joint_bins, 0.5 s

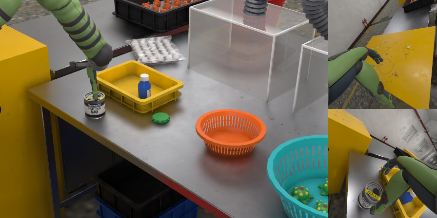R joints 48 29 -4 103 79 37 -135, 546 -616 868, 25 6 -97, 94 21 26, 106, tips 15 -19 142, 23 101 144, 6 102 144. L joints -40 34 -11 102 -56 33 70, 632 -21 1036, 0 0 -100, -100 0 0, 118, tips 15 27 141, 23 -110 144, 6 -110 144. Torso joints 462. Camera -1136 -873 1738, 87 1 -50, 1 -100 1

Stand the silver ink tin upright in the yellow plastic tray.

132 139 131 126 138 127 114 215 128 131 128 128 126 128 128 127 128 128 128 128 128 128 128 128 255 128 128 128 128 128 128 128 128 128 128
